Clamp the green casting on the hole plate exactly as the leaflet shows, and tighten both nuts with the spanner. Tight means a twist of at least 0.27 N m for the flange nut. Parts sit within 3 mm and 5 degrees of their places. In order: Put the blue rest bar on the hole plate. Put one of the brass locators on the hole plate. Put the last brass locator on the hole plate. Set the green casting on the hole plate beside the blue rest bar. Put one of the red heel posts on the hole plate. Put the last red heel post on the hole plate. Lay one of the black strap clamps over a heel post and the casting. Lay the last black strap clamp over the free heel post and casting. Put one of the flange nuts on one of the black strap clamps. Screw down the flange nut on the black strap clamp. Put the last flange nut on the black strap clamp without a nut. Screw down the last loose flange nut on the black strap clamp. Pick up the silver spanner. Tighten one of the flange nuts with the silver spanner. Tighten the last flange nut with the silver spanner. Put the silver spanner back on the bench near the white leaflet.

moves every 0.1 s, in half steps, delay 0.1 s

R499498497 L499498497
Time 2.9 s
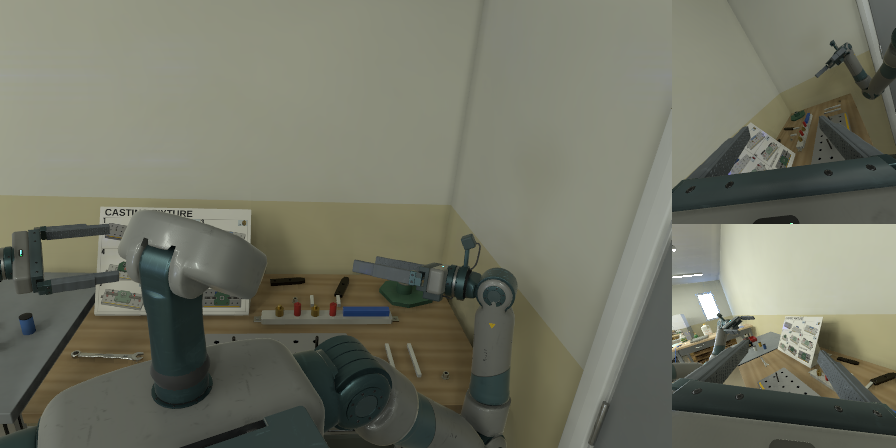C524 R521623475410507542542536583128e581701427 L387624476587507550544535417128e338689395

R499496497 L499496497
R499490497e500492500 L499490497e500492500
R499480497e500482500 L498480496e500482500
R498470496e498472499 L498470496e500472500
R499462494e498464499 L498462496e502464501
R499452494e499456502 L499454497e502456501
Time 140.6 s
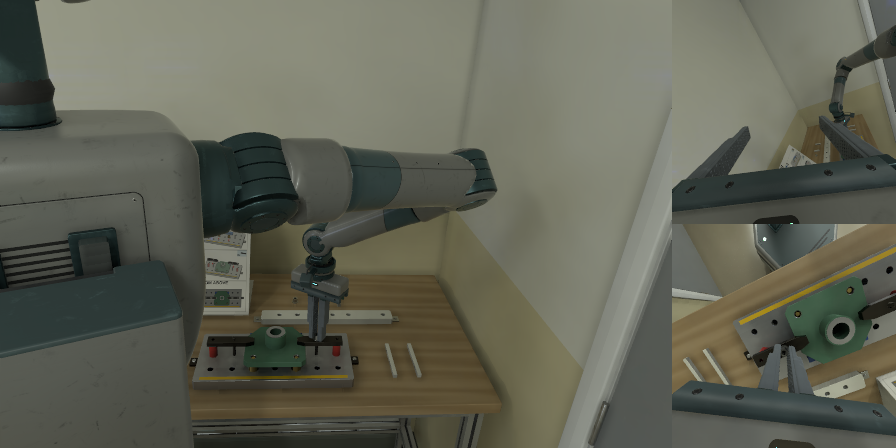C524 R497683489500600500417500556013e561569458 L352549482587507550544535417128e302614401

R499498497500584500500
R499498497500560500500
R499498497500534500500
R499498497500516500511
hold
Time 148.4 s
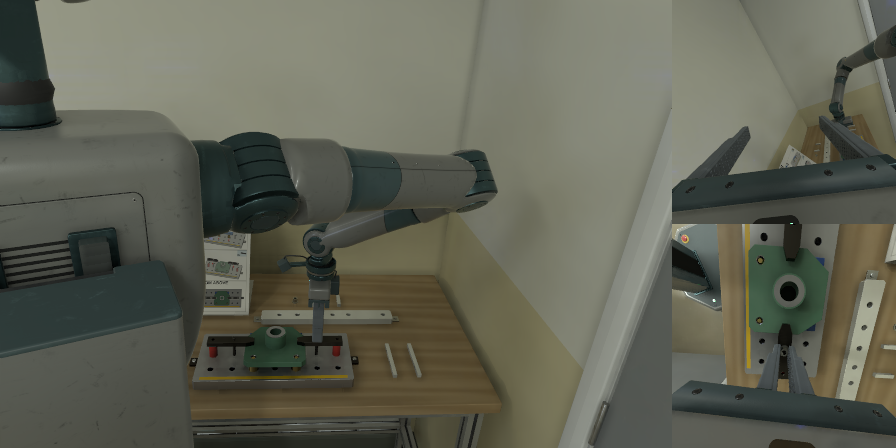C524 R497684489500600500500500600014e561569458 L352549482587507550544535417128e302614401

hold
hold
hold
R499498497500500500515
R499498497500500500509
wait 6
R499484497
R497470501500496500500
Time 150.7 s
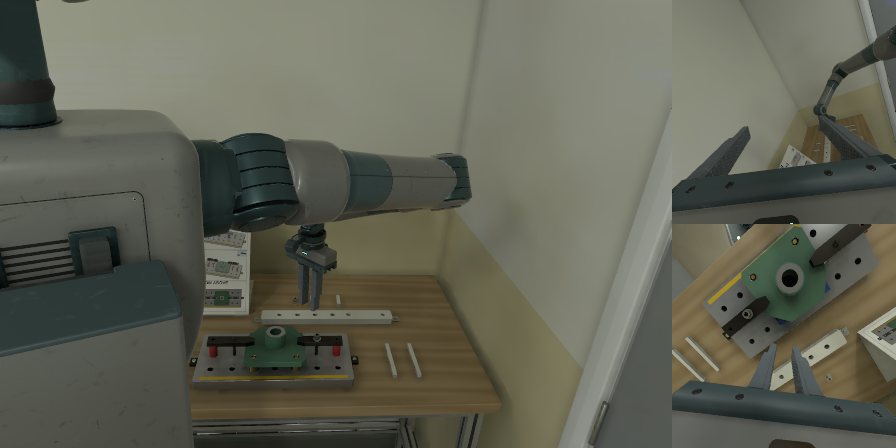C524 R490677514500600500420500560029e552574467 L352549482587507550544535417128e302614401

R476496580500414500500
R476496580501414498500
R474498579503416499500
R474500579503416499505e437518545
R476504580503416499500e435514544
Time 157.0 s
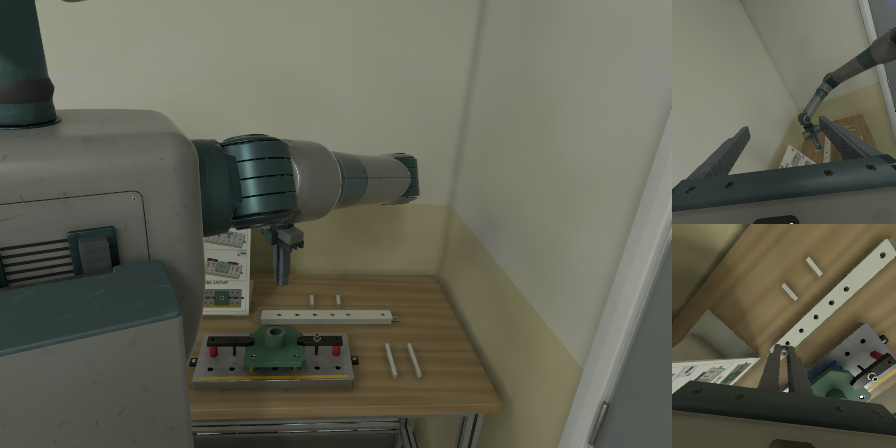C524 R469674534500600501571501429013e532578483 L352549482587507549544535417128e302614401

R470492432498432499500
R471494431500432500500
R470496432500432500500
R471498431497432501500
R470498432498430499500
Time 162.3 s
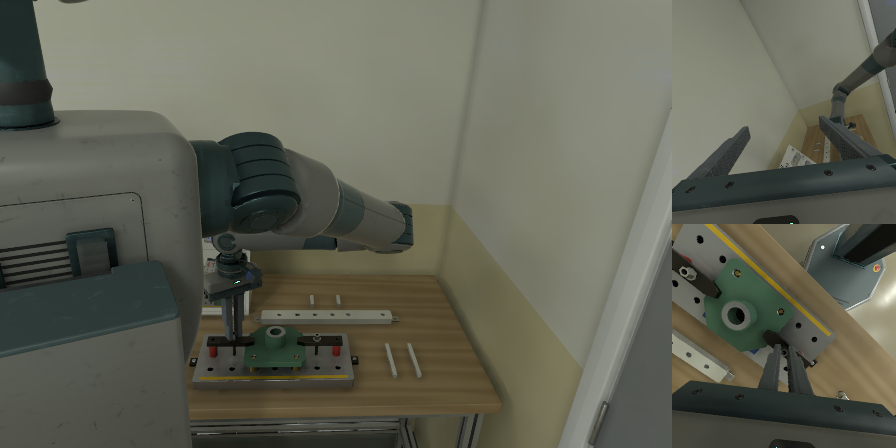C524 R447682485499600501414500449013e531602474 L352549482587507550544535417128e302614401

R502502497500640500500e495530482
R502502497498638499500
R502502497498626499500
R502502497500610500500
R502502497500584500500
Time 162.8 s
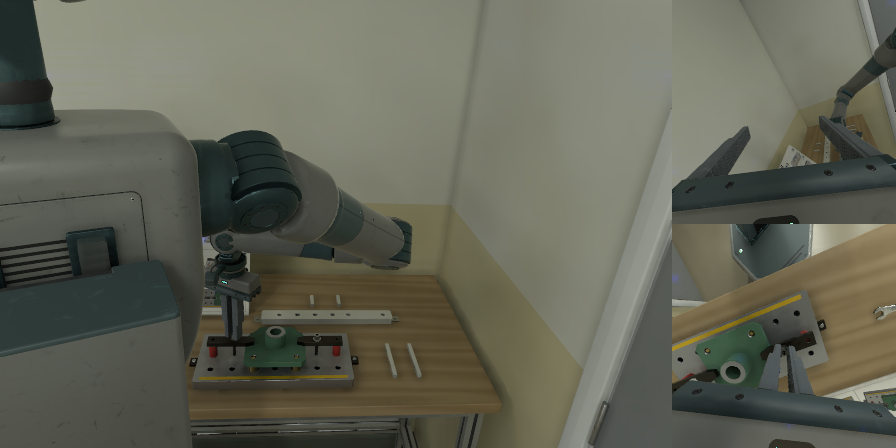C524 R447682485500600501414500551013e530609469 L352549482587507550544535417128e302614401

R501502498500560500500
R501502498500532500500
R501502498500514500511
hold
hold
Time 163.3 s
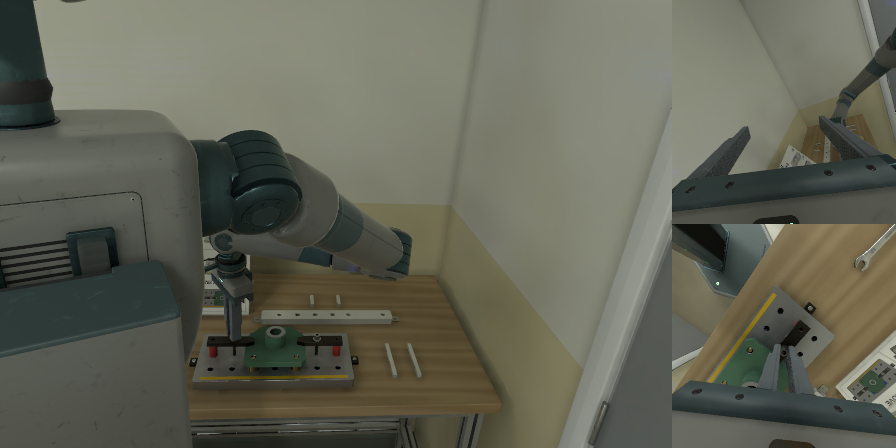C524 R447682485500600501443499582023e530613467 L352549481587507550544535417128e302614401

hold
R501496496500492500500
R501496496500452500500
R499498497500406500500
R500498500500374500500
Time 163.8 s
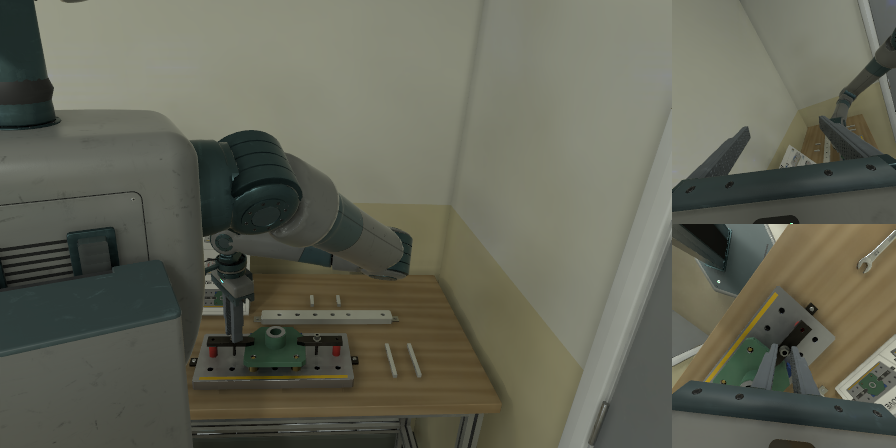C524 R447683485500600501436500577024e530612467 L352549482587507550544535417128e302614401

R500498500500364500500e500462529
R501496498500362500500
R501496498500362500500
R499498497500362500500
R500498500500362500500
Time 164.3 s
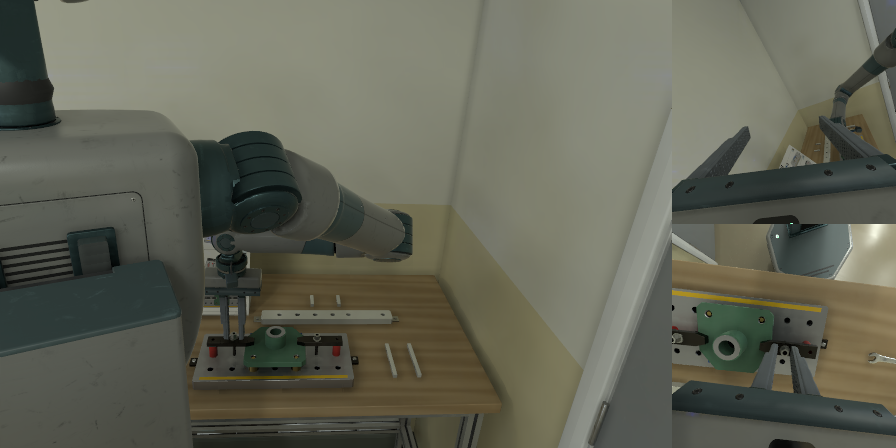C524 R447682485500600501403500474024e531603473 L352549482587507550544535417128e302614401

R501498498500362500500
R499496497500362500500e493470522
R499496497500360500500
R498496499503360499500
R499498497503362499500
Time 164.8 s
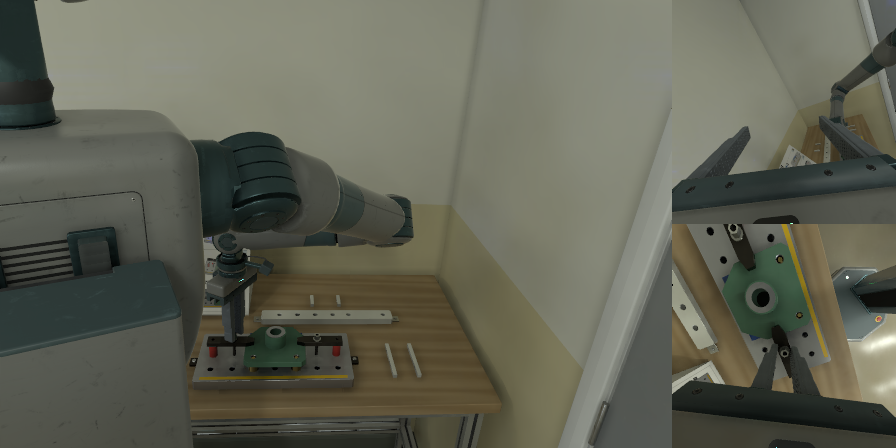C524 R447682485499600500468500405024e530598477 L352549482587507550544535417128e302614401

R499498497500362500500
R499498497500362500500
R499496497500362500500
R499496497501362498500e490474519
R499496497501360498500
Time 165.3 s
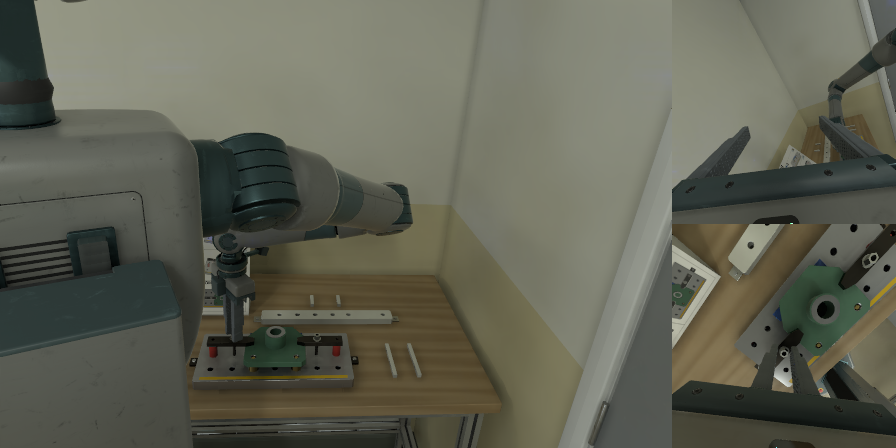C524 R447682485499600500577500436024e529592481 L352549482587507550544535417128e302614401

R499498497500360500500
R499498497500362500500
R499498497500362500500
R499496497502362501500
R499496497500362500500
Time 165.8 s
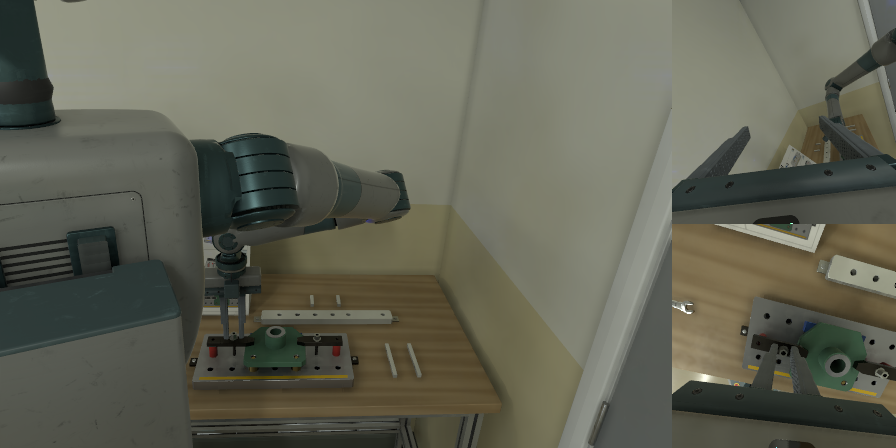C524 R447682485500600500596500528024e528588483 L352549482587507550544535417128e302614401

R501498498500370500497e489472517
R501498498500410500497
R501498498500454500497
R499498497
R499498497500498500497
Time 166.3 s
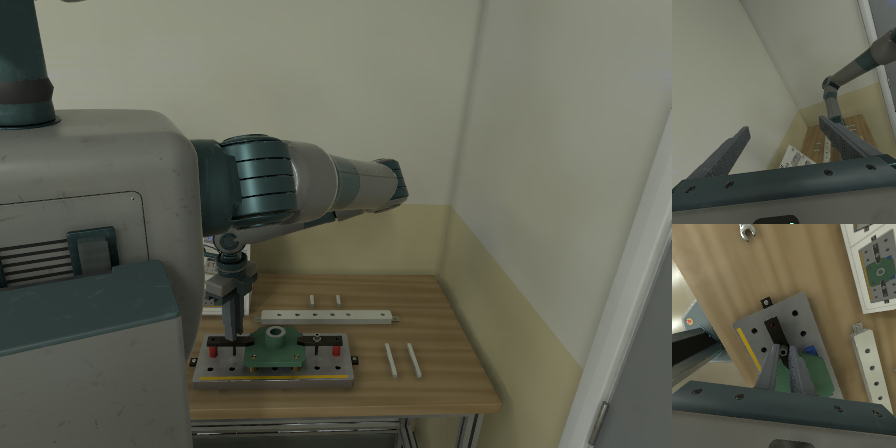C524 R447682485500600500544500590018e526583486 L352549482587507550544535417128e302614401

hold
R499498497500502500497
hold
R501498498500500500497
hold
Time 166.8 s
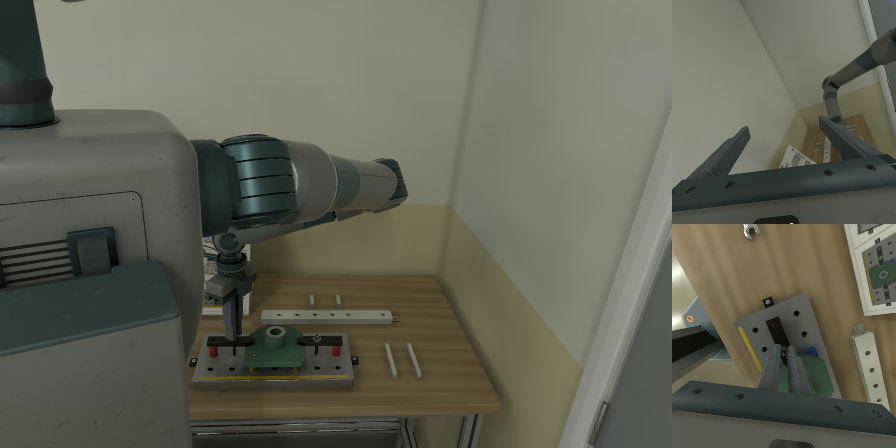C524 R447682485500600500543500590013e526583486 L352549482587507550544535417128e302614401

R500498500500500500497
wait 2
R500498500502548501500
R500498500503598499500
R500498500500630500500
R500498500500638500500
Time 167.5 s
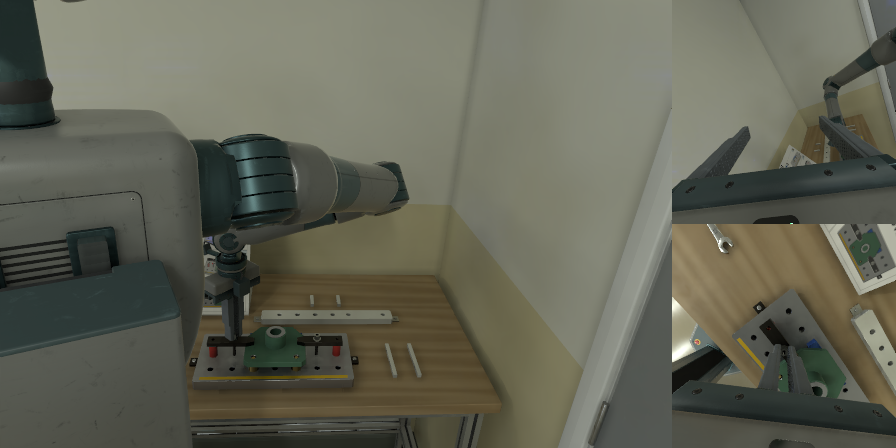C524 R447682485500600500572500569013e527584485 L352549482587507550544535417128e302614401

R500498500500640500500
R502498501501640498500
R502498501500640500500
R502498501500638500500
R502498501500638500500e502520489
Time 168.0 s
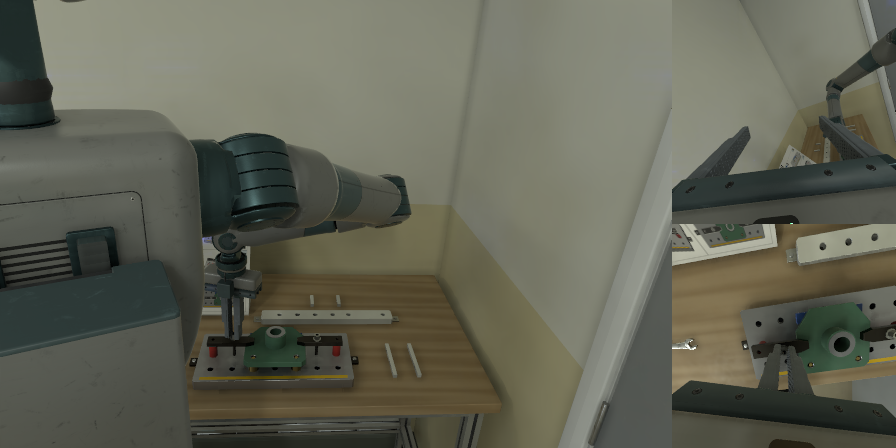C524 R447682485499600500595501468013e528590482 L352549482587507550544535417128e302614401

R502498501501638498500
R503498499501640498500
R503498499501640498500
R503498499500640500500
R503498499500640500500
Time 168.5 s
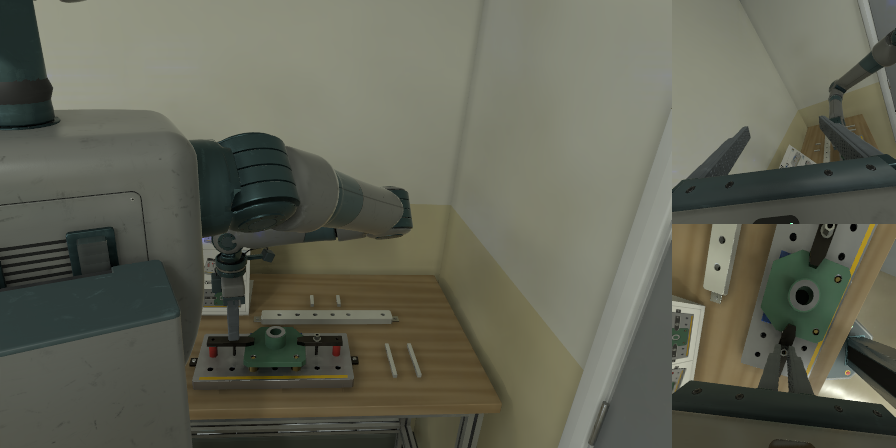C524 R447682485499600500515500401013e530595478 L352549482587507550544535417128e302614401

R503498499500638500500e499524487
R503498499500638500500
R503498499498638499500
R501498498498640499500
R501498498498640499500
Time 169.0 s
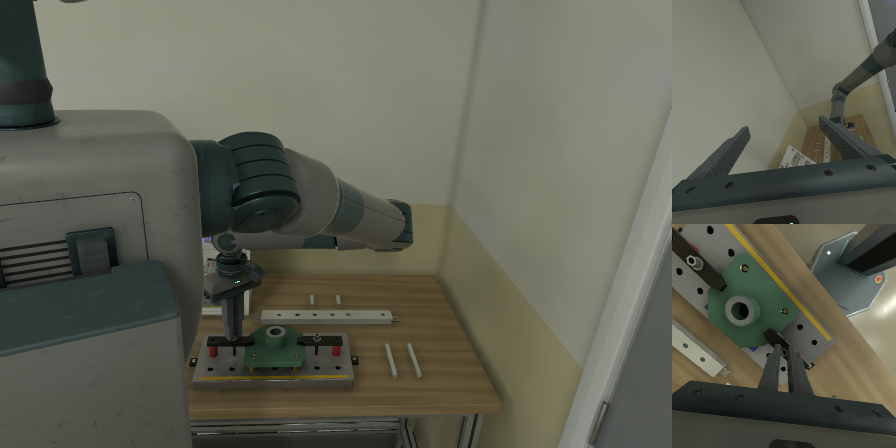C524 R447682485499600500419499441013e531601475 L352549482587507550544535417128e302614401

R501498498500640500500
R501498498500638500500e497528483
R501498498500636500500
R501498498500624500500
R501498498500608500500
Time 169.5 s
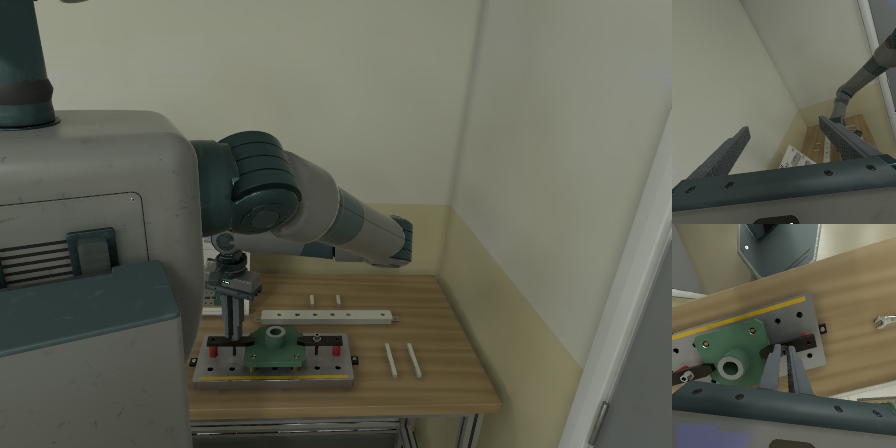C524 R447682485499600500414499552013e531609469 L352549482587507550544535417128e302614401

R501498498500582500500
R501498498500558500500
R501498498500532500500
R501498498500512500510
hold
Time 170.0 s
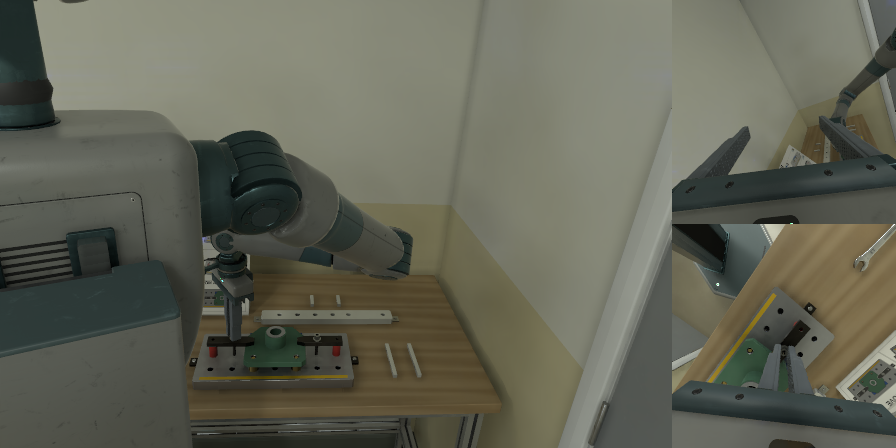C524 R447682485499600500443499582013e530613467 L352549482587507550544535417128e302614401

hold
hold
hold
R499498497500500500500
R499498497500492500500
R499498497500452500500
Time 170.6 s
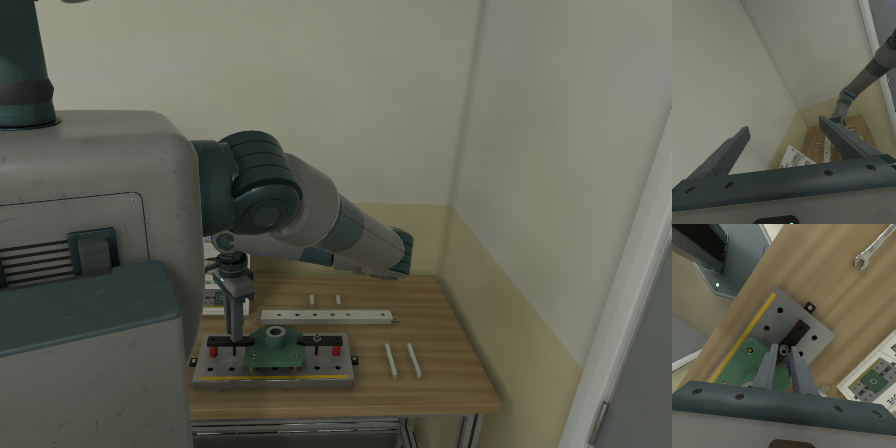C524 R447682485500600500444499583023e531613467 L352549482587507550544535417128e302614401

R499498497501406498500e497472522
R499498497501374498500
R499498497500364500500
R501498498500362500500
R499498497500362500500
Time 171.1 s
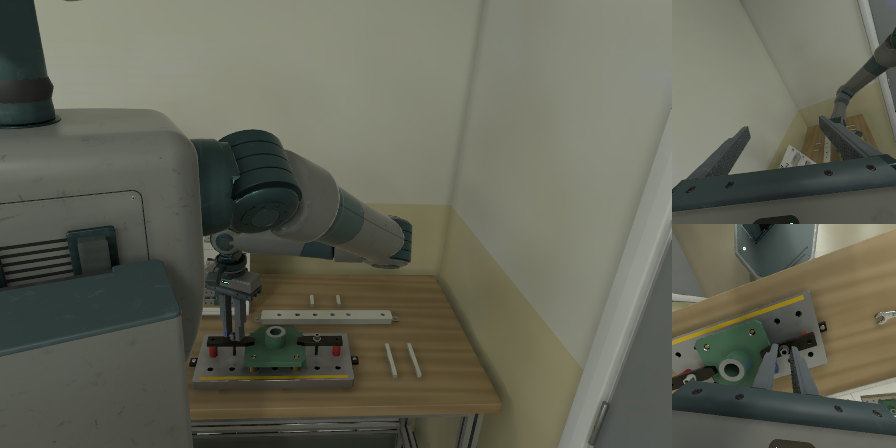C524 R447682485500600500402500517023e531606471 L352549482587507550544535417128e302614401

R499498497500360500500
R499498497500360500500
R501498498500362500500
R499498497500362500500e493468524
R499498497501362498500
